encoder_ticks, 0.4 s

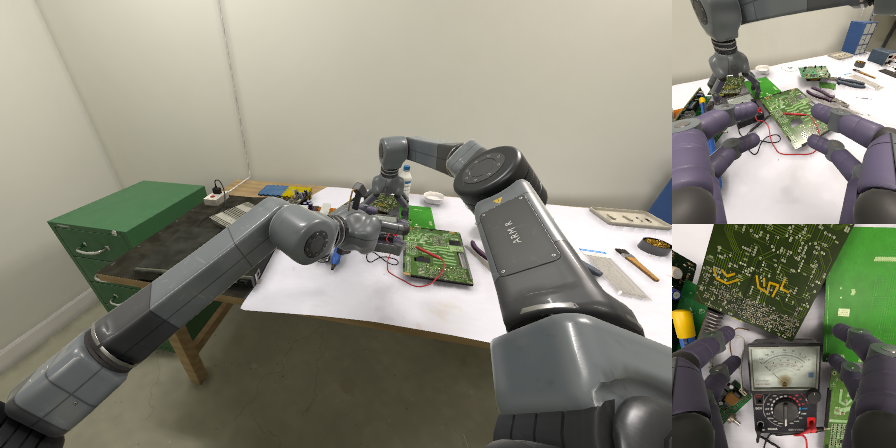R joints -66 131 29 34 -49 70 -72, 741 -675 38, 15 -14 -98, -70 -72 0, 124, tips 22 -72 176, 22 71 176, -22 71 176, -22 -72 176. L joints 70 1 -69 88 -115 39 -87, 498 -436 189, 20 -92 -34, -98 -22 0, 63, tips 22 41 167, 22 -41 168, -22 -41 168, -22 41 168. Torso joints 379. Camera 126 -50 505, 72 -47 -51, -55 -84 0
1293,3544,2375,2433,1489,2847,1233,124,22,-72,176,22,71,176,-22,71,176,-22,-72,176,2842,2064,1267,3050,744,2488,1053,63,22,41,167,22,-41,168,-22,-41,168,-22,41,168,379

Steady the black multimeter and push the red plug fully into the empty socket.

1322,3544,2367,2435,1483,2867,1232,124,22,-72,176,22,72,176,-22,72,176,-22,-71,176,2842,2065,1267,3051,744,2488,1053,63,22,42,168,22,-41,168,-22,-42,168,-22,42,168,379
